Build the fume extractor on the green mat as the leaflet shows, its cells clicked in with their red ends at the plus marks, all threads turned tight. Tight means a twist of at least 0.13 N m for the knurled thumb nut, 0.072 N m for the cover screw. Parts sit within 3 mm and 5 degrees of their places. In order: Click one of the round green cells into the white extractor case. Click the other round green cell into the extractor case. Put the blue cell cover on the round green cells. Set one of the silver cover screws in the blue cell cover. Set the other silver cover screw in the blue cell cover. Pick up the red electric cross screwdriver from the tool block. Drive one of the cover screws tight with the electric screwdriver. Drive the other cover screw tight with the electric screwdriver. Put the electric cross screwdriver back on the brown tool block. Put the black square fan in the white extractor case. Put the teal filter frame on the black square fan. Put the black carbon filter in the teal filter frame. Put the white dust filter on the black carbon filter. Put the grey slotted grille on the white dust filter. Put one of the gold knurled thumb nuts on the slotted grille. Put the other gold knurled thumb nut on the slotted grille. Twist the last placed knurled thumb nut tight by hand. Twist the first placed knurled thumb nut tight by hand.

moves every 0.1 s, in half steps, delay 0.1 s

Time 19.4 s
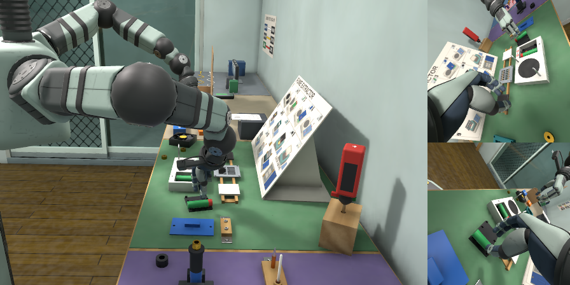C521 R494613449499600500470500596027t512519605i519559605m505559605r492534555e475532373 L488594527500600500432500573020t512477605i520445606m505444605r491466556e410513559

R498502500
R500516500500500498500
R500532498e509516507
R498538498e511514511
R498532500
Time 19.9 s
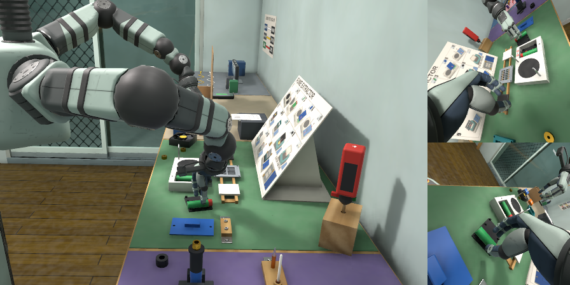C521 R495619448500600500470500596027t512519605i519559605m505559605r492534555e477534374 L488594527500600500432500573020t512477605i520445606m505444605r491466556e410513559

R498518500
hold
hold
hold
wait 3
R498496502
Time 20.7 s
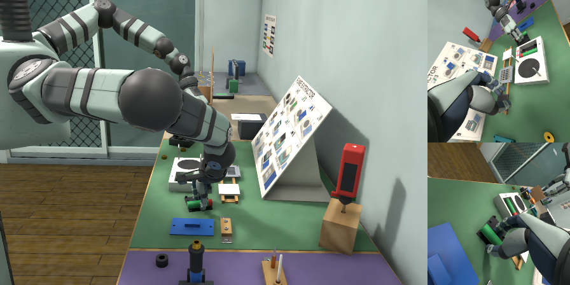C521 R495621448500600500470500596027t512519605i519559605m505559605r492534555e477535374 L488594527500600500432500573020t512477605i520445606m505444605r491466556e410513559

hold
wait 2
Rt500504500i500497500m500497500
Rt500505500i500495500m500495500
Rt500505500m500495500
Rt500505500i500495500m500495500
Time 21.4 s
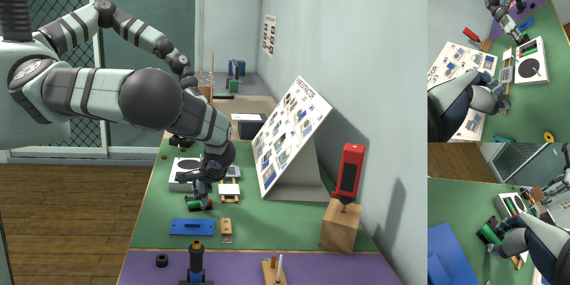C521 R495621449500600500470500596020t512523605i519556605m505556605r492534555e477535375 L488594527500600500432500573020t512477605i520445606m505444605r491466556e410513559

Rt500505500i500495500m500495500
Rt500500499i500495500m500495500
Rt500504498i500499499m500499499
Rt501511497i500497498m500497498r500500499
Rt502517495i499495498m500496497r500500497
